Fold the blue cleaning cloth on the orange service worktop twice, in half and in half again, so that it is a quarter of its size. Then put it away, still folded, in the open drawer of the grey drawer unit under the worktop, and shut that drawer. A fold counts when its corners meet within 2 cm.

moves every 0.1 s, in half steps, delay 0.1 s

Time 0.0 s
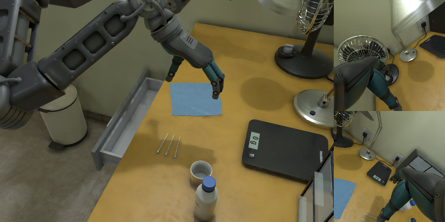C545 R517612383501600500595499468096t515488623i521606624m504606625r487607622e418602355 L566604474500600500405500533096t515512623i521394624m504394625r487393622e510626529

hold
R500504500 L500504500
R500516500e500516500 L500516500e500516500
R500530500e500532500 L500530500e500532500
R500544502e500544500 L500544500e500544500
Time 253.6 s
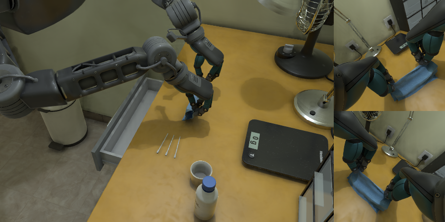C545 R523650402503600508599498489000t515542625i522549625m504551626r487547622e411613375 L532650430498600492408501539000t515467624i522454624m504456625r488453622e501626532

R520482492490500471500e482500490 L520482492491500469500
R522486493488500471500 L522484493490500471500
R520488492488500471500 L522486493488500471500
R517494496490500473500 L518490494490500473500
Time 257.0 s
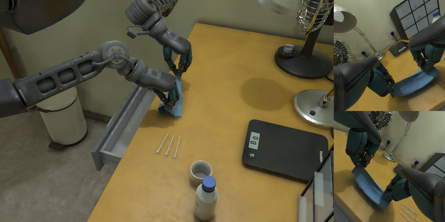C545 R500652410520598502598481490000t515542625i522549625m504551626r487547622e387616366 L509647438515598486410520538000t515467624i522453624m504455625r488453622e499633540

R446504518501500502500 L446502518e494510499
R451508517 L451504515501500502500
R460510513501500504500 L460506513501500504500
R469516509 L469512511501500504500
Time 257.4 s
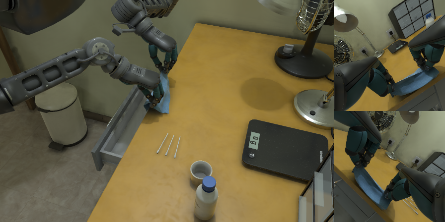C545 R490653414519598503598482490000t515542625i522549625m504551626r487547622e380615365 L498648441514598487410518538000t515467624i522453624m504455625r488453622e498635539

R478522507501500504500 L478518507503500505500
R484522507501500504500 L485522505503500505500
R489518504501500504500 L489522504501500504500
R494512501501500504500 L493524503501500504500
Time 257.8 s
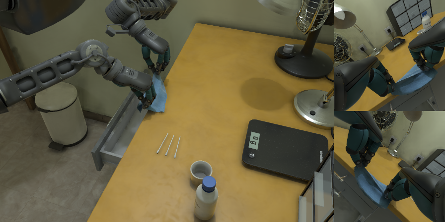C545 R484657416516599503598484490000t515542625i522549625m504551626r487547622e377616364 L493651443511599488409515539000t515467624i522453624m504455625r488453622e496637540

R496508501501500504500 L495526503
R498504500501500504500 L500526502501500502500
R500504500501500504500 L500524500501500502500
L500520500
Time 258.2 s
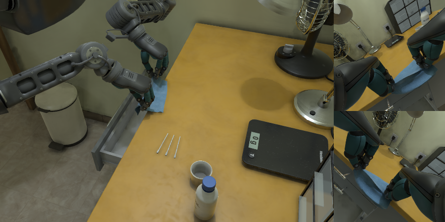C545 R483659416513599504599487489000t515542625i522549625m504551626r487547622e377616365 L491656444509599489409513539000t515467624i522453624m504455625r488453622e495640541

L500514500500500502500
R500500502
hold
hold
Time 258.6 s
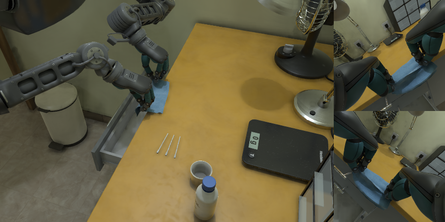C545 R483659416512599504599489489000t515542625i522549625m504551626r487547622e377616365 L491659444507599489408511539000t515467624i522453624m504455625r488453622e494641542

hold
hold
hold
R502502499502500500500 L504502499
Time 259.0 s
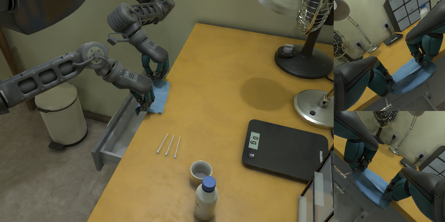C545 R483659416512599504599489489000t515542625i522549625m504551626r487547622e377616365 L491659444507599489408511539000t515467624i522453624m504455625r488453622e494641542

R509502496 L509504498
R516504493501500502500 L515508495501500502500
R524506493 L522512493e506492501
R531506491500500502500 L531510489501500502500
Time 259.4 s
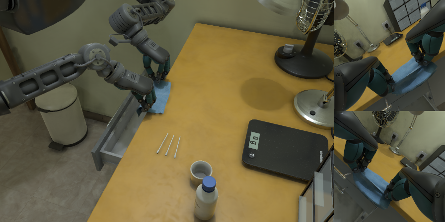C545 R485660416511599505599489489000t515542625i522549625m504551626r487547622e378617365 L493660443507599489408511539000t515467624i522453624m504455625r488453622e494641542

R536506486500500502500 L538508488500500502500
R542504485 L542504485500500502500
R545502484501500502500 L544502486500500502500
R546502486 L547500484500500502500
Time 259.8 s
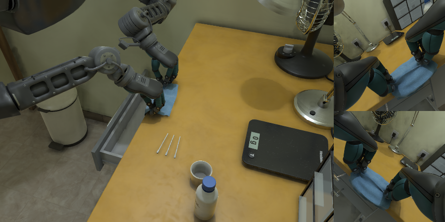C545 R493661413510599505599491489000t515542625i522549625m504551626r487547622e386618366 L502662440505599490408509539000t515467624i522453624m504455625r488453622e495639542

R549502485 L549500485500500502500
R551502485500500502500 L551500485501500502500
R553500484501500502500e545494511 L551500485501500504500
R553500484501500502500 L553500484501500504500
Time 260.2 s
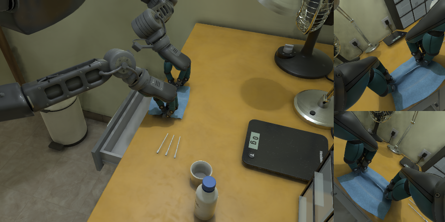C545 R502661410508600506599493489000t515542625i522549625m504551626r487547622e392619368 L510662437503599490408507539000t515467624i522453624m504455625r488453622e496637541

R554500482501500504500 L555500484e511482488
R551502483 L553500484501500502500e511480488
R549500485501500502500 L548500487501500504500
R538502488 L538500488
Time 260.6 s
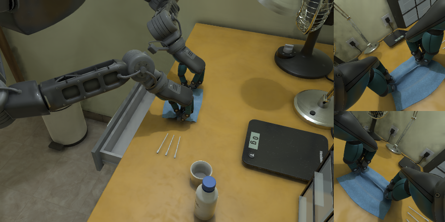C545 R513661407505600507599496490000t515542625i522549625m504551626r487547622e401618371 L521662434501600492408504539000t515467624i522453624m504455625r488453622e498634538

R525500491500500502500 L524502493
R511502496 L511500496
hold
hold
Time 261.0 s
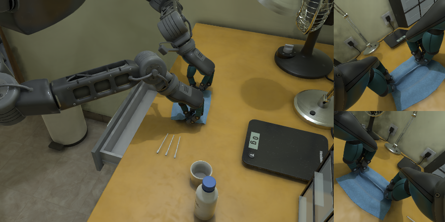C545 R519661405504600507599497490000t515542625i522549625m504551626r487547622e406618373 L527663432499600492408503539000t515467624i522453624m505455625r488453622e499633536

hold
hold
R500502500 L500504502
R500506500 L500506500
R500508500 L500508500
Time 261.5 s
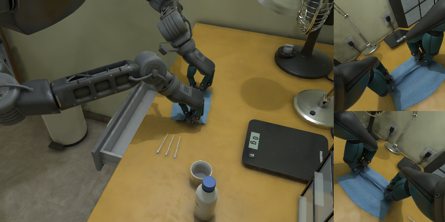C545 R519661405504600507599497490000t515542625i522549625m504551626r487547622e406618373 L527663432500600492408503539000t515467624i522453624m505455625r488453622e499633537

R500510500 L500506500
hold
L500504502
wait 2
Rt501509496i499496498m500499499r500503501 Lt500493498i499502499m500497500r499497500
Rt500493500i500509502m500512501r499515502 Lt500504500i500485503m499488501r499486502
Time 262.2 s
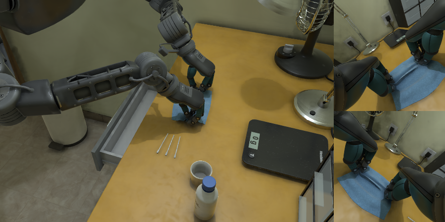C545 R519662405504600507599497490000t515542625i522549625m504551625r487547622e406618373 L527663432500600491408503539000t515467624i522453624m505456624r488453622e498633537

Rt501480501i500526502m500528502r499531502 Lt500517501i500471502m499471502r498467502
Rt501475501i500528501m500530501r499528500 Lt500521501i500467501m500470502r499469500
Rt500470499i499530499m501524499r501517498 Lt500521500i499474498m500476500r501481498
Rt500475497i498517498m501516498r501508498 Lt500515499i499485497m501479498r502492498
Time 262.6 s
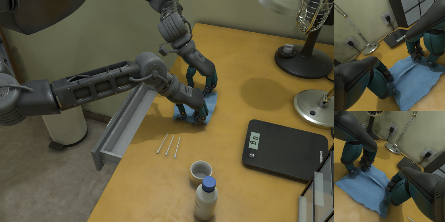C545 R519662405504600507599497490028t516528626i522569627m504572626r486574624e406618373 L527663432500600491408503539033t515479624i521430627m504432626r486425624e498633537

Rt499479496i499506499r501505499 Lt499511499i500495499m500484498
Rt499487497m500499500 Lt499508499i501500500m500496500
Rt499505501i500497501m500499501r500499500 Lt499500500m500501501r500503499
Rt501520501i500492500m499496501 Lt500488501i500505500m500505501
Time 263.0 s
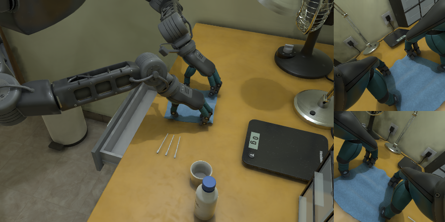C545 R519662405504600507599497490066t515503622i521583625m505585624r487582622e406618374 L527664432499600492408503539065t515495623i521417625m504413624r488417622e498633537

Rt502534498i500485499m500493500 Lt501476499i499510499m500506500r500503500
Rt502535494i500484497m500491499 L500504500500500500500t502467495i499515498m500508499
Rt501522495i500488498m500491499r500494500 L500504500t502477496m500507499r500504500
R498504501t499479503i500511501m500501501r500501500 Lt500492499m500507500r500508500
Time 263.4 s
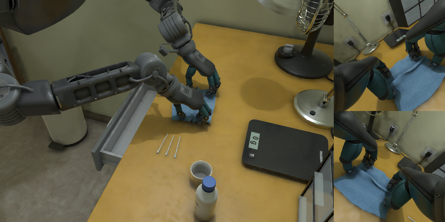C545 R519662405504600507599497490019t517538620i521567624m504578624r487580622e406618374 L527664432499600492408502539027t516468621i521430624m504420624r488421622e498633537

Rt498470505i500517502m500507502r500504500 Lt499503502i500502501r500509500
Rm500509502 Lt499506502i500500501r500507500
Rt499487501i500505500m499508501 L500502502t499506502m500502501r500505500
Rt500492501 Lm500502501r500504500
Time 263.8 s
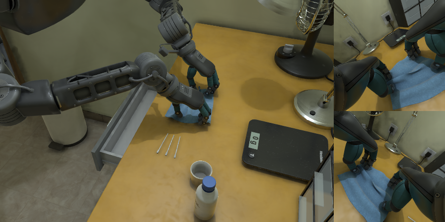C545 R519662405504600507599497490050t515516624i521581625m504581625r487582622e406618373 L527664432499600492408503539022t516467622i520433624m504426624r488430622e498633537

Lt500504501
Rt500494500 Li500499501r500502500
Rt499495500 L498504501t500503501
Rt499493499i500503500m500503500r500503500
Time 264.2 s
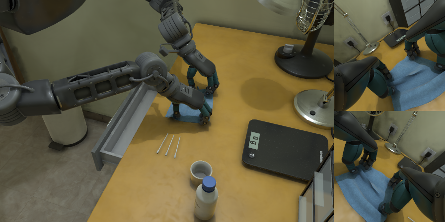C545 R519662405504600507599497490058t516511625i521582625m503585625r487583622e406618374 L527664432500600491408503539026t516471623i520432625m504428625r488434622e498633537

R496504501t499493499m501504500 L498500501t499505501i501497500m500498500r500498500
R496498501t499493500 L498496501t499512501i501491500m500493500r500489501
R496488501t499494500i500501500 L496486501t499518501i500485500m500489500r500482500
R496476501t499498500 L494474501t500516500i500486500m500490500
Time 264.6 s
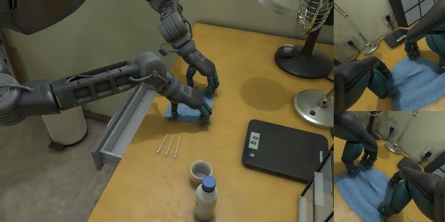C545 R518662405504600507599497490066t515505624i521585625m504588625r487586622e406618373 L527663432499600492408502539039t515479624i521426625m504423625r488427622e498633537

R493464503t500503500i500498500r500495500 L491464502r500490499
R487460503t501512500i500494500m500497500 L486462505m500497500
R486466505t501503500i500499500m500499500r500499500 L486466505
R489474504i500503500m500497500 L489474504
